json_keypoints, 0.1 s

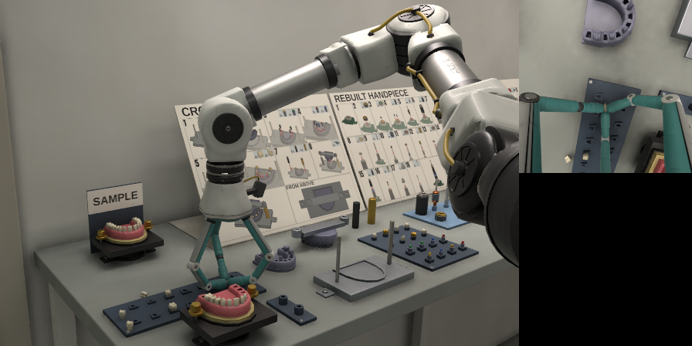R 387 -484 -15, 0 0 -100, -26 96 0, 5, tips 0 -9 166, 8 4 167, -7 4 167. Base. Camera 390 366 417, -6 -97 -25, -100 6 1
{"arm": {"points": [387.9, -484.1, 104.5, 390.6, -495.8, -15.5, 384.1, -472.0, -15.4], "thumb": [0.0, -9.3, 166.3], "index": [7.6, 4.5, 167.3], "middle": [-7.1, 3.8, 166.7]}, "base": [0.0, 0.0, 0.000]}

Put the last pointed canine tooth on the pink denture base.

{"arm": {"points": [387.8, -484.2, 113.7, 389.9, -493.6, -6.4, 384.6, -474.3, -6.3], "thumb": [0.0, -7.9, 165.5], "index": [4.8, 2.7, 165.5], "middle": [-4.4, 3.0, 165.4]}, "base": [0.0, -0.1, 0.000]}
